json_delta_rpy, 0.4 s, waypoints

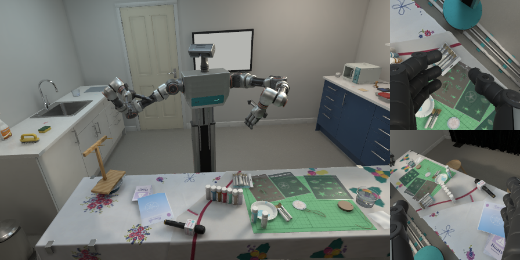R 454 -490 614, 68 59 -44, 56 -80 -21, 126, tips 0 -75 145, 23 74 147, 0 74 147, -23 74 147. L 567 187 454, -40 -19 -90, -47 88 2, 36, tips 0 27 145, 23 -26 147, 0 -26 147, -23 -26 147. Base. Camera 1827 -370 1081, -89 13 -44, 17 98 -5

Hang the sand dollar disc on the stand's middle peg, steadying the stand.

{"right": {"position": {"x": -0.8, "y": -0.3, "z": 0.2}, "rotation": {"roll": 0.0, "pitch": -0.1, "yaw": -0.1}}, "left": {"position": {"x": -0.5, "y": -0.3, "z": 0.3}, "rotation": {"roll": 0.1, "pitch": 0.0, "yaw": 0.0}, "thumb": {"thumb_x": 0.0, "thumb_y": 1.0, "thumb_z": -0.1}, "index": {"index_x": 0.0, "index_y": -0.1, "index_z": -0.1}, "middle": {"middle_x": 0.0, "middle_y": -0.1, "middle_z": -0.1}, "ring": {"ring_x": 0.0, "ring_y": -0.1, "ring_z": -0.1}}, "base": {"forward": 23.9, "left": 128.2, "turn_left": 10.9}}
